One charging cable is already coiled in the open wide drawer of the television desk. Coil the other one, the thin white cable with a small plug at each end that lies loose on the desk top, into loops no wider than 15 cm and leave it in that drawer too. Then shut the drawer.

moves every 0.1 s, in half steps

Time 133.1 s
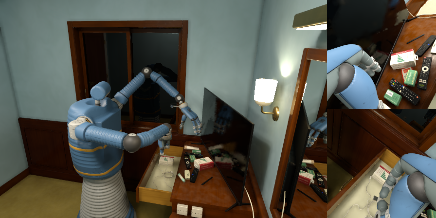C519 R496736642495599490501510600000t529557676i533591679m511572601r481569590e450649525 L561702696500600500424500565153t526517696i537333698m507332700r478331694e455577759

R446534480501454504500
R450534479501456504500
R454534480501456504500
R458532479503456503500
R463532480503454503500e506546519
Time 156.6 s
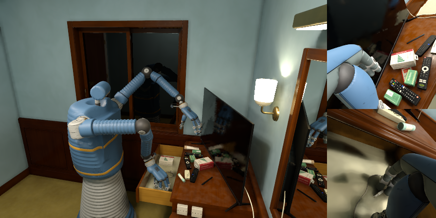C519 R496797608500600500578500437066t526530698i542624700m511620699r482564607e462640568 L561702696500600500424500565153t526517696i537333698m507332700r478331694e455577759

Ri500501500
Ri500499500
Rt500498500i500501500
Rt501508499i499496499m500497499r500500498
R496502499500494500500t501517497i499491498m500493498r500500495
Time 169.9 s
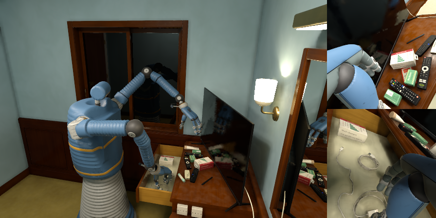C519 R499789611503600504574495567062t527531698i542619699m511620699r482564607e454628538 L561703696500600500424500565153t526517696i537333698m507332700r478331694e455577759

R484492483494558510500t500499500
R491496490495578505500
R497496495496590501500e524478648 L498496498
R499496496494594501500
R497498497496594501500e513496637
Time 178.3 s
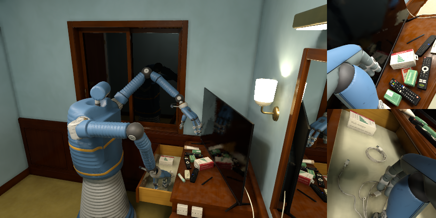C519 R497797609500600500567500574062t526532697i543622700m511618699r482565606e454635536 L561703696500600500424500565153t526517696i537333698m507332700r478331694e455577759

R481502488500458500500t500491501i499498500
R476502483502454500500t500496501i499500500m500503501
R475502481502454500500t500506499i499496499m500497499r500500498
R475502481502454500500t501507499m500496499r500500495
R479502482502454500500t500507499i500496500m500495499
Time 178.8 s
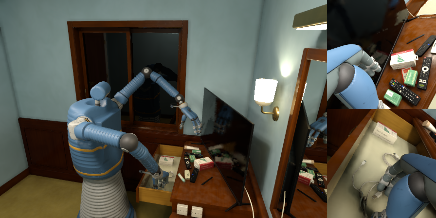C519 R492797606500600499537501593057t527535697i541619699m511618699r482565604e446647517 L561702695500600500424500565153t526517696i537333698m507332700r478331694e455577759

R484502483502452500500t500505499i500497500m500496499r500500495
R489502486502440500500t499504500i500497500r500500495e467604464
R492502492502424500500t500501500m500498500e487600499
R495502497500410500500t500498501i500499500m500500501r500501496
R498502498500398500500m500500501r500501497
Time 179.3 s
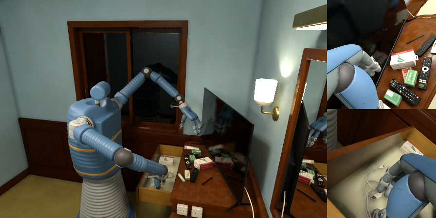C519 R490797604500600500486500599048t528541697i541616699m511613699r482565597e440666511 L561702695500600500424500565153t526517696i537333698m507332700r478331694e455577759

R500502500500388500500
R500502500500380500500i500499500r500500501
R500502500498374500500r500500504e568536653
R498502502498372500500t496496500
R498502502496372499500r500499504
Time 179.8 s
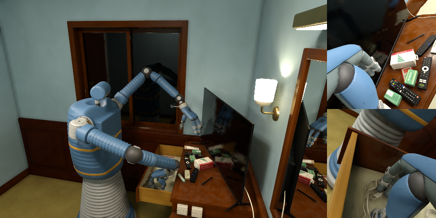C519 R490797604500600502418499558049t530540697i541616699m511614699r482566598e453673536 L561703696500600500424500565153t526517696i537333698m507332700r478331694e455577759

R498502502496372499500t496496501r500499503
R498502502496372499500r500499503e533498634
R500502498496372499500i501501501
R498502498496378499500
R500502500496396499500t499499500r500500501e515484573
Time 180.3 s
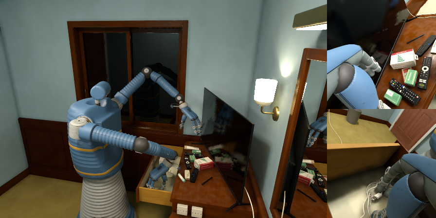C519 R490797604500600502411501455052t527537698i541616699m511614699r482565602e460669560 L561702696500600500424500565153t526517696i537333698m507332700r478331694e455577759

R500502498498422498500
R500500498498456498500
R499496496500480500500i500499500
R497490497
R496482499
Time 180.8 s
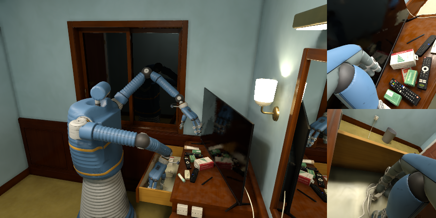C519 R490797604500600500432500426052t527537698i542616700m511614699r482565603e461665565 L561703696500600500424500565153t526517696i537333698m507332700r478331694e455577759

R496470499m500499500
R498460498r500500501
R497448497t500493500i500504500m500506500r500500504
R498442498e500472492
R500442498t500495500e501474494
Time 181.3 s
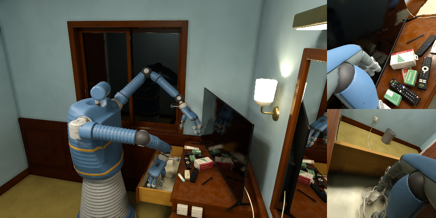C519 R490788604500600501432501427060t527532698i541619700m511618699r482565606e462658562 L561703696500600500424500565153t526517696i537333698m507332700r478331694e455577759

R498452498e502486500
R498472498
hold
R498496498
hold
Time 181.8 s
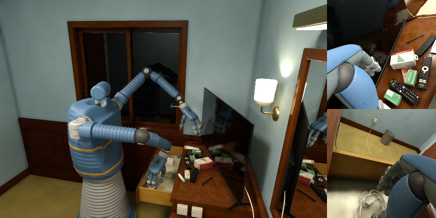C519 R490782604500600501432500427063t526531698i542619700m511619699r482565607e462655560 L561703696500600500424500565153t526517696i537333698m507332700r478331694e455577759

hold
hold
hold
hold
hold
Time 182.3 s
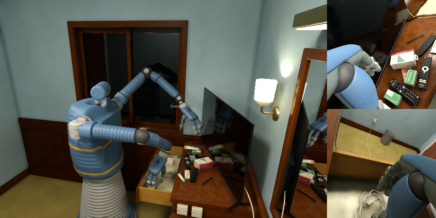C519 R490782604500600500432500427063t526531698i542619700m511619699r482565607e462655560 L561703696500600500424500565153t526517696i537333698m507332700r478331694e455577759

hold
R498496498500524500500t500506500i500495500m500496500
R498496498500550500500
R498496498500586500500i500495500m500496500e494542473
R498498498500610500500t500503500i500495500m500496500
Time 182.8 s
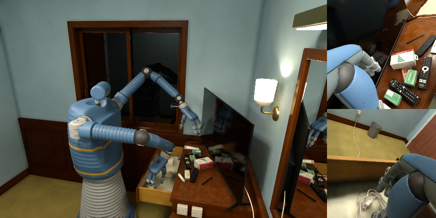C519 R490782604500600500415500447053t527536698i541615700m511616699r482565607e461657558 L561702696500600500424500565153t526517696i537333698m507332700r478331694e455577759

R500498498502626500500t500503500i500495500m500496500
R499498496502632500500i500495500m500496500e471534402
R499496496504632499500t500503500i500495500m500496500
R497496497504632499500t500503500i500495500m500496500
R497496497504632499500t500503500i500495500m500496500e439504360
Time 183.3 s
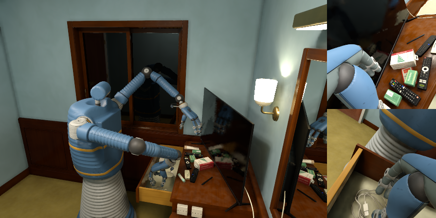C519 R490782604500600498409501542042t527540698i541607700m511609699r482565607e455662536 L561702695500600500424500565153t526517696i537333698m507332700r478331694e455577759

R500494498504628499500t500504500i500495500m500496500
R511492502506602499500i500495500m500496500
R527492508506574499500t499504500i500495500m500496500
R545492516506554499500t499504500i500495500m500496500
R556492520504546499500t500504500i500495500m500496500e498512498
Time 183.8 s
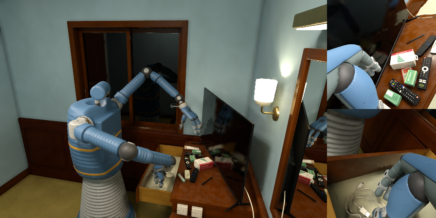C519 R494782605499600499462501593030t526545698i542599700m511603699r482565607e446658517 L561702696500600500424500565153t526517696i537333698m507332700r478331694e455577759

R558494522503544497500t500504500i500495500m500496500e503512505
R554494520502544498500t500504500i500495500m500496500e503510505
R545494516502546498500t500504500i500495500m500496500e503498503 L496494499
R533492511502544498500t500504500i500494500m500496500
R518494506501530496500t500504500i500494500m500496500
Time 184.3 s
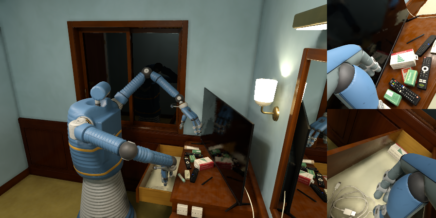C519 R506782609498600499497501600017t527551698i542591700m511597699r482565607e446656517 L561702696500600500424500565153t526517696i537333698m507332700r478331694e455577759

R507494503t500504500i500494500m500496500
Rt500504500i500495499m500496500
R498496500502500498500t500504500m500496500
R498496500t500504500i500498500m500496500
Rt500504500m500495500
